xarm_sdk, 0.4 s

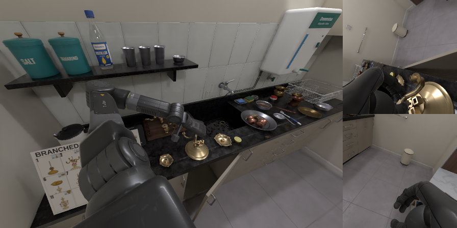R 96 -732 221, 9 32 -94, 96 -27 0, 19, tips 15 30 124, 23 64 125, 7 64 125, -10 40 66, -22 39 59. L 375 347 182, 28 23 -93, -67 75 -1, 4, tips 16 -36 123, 24 -54 125, 6 -56 125, -10 -43 55, -22 -42 51. Base. Head 57 38. Camera 35 71 668, 43 66 -61, 84 -54 0
right.set_servo_cartesian([96.3, -732.4, 221.1, 179.9, -19.4, 74.1])
right.set_gripper_position(171)
right.move_thumb(15.1, 29.8, 123.8)
right.move_index(23.2, 64.1, 125.2)
right.move_middle(6.5, 64.1, 125.5)
right.move_ring(-10.1, 40.3, 65.8)
right.move_little(-21.8, 39.4, 59.4)
left.set_servo_cartesian([374.8, 347.4, 181.9, -179.2, 21.3, -138.0])
left.set_gripper_position(31)
left.move_thumb(16.0, -36.4, 123.3)
left.move_index(23.9, -54.2, 125.0)
left.move_middle(6.3, -55.6, 125.1)
left.move_ring(-10.2, -42.6, 55.4)
left.move_little(-22.0, -41.6, 50.6)
base.move(0.0, 0.0, 0.0)
head.move(57.2, 38.0)

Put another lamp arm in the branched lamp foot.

right.set_servo_cartesian([96.3, -732.3, 221.2, 179.9, -19.4, 74.2])
right.move_thumb(15.2, 29.8, 123.8)
right.move_index(23.2, 63.3, 125.3)
right.move_middle(6.3, 64.0, 124.7)
right.move_ring(-10.2, 40.3, 65.4)
right.move_little(-21.6, 38.7, 58.7)
left.set_servo_cartesian([396.2, 343.2, 154.5, -179.1, 21.1, -146.6])
left.set_gripper_position(0)
left.move_thumb(18.0, -58.1, 114.3)
left.move_index(21.2, -42.0, 119.9)
left.move_middle(5.6, -46.4, 120.9)
left.move_ring(-10.3, -42.9, 55.2)
left.move_little(-21.7, -41.6, 50.5)
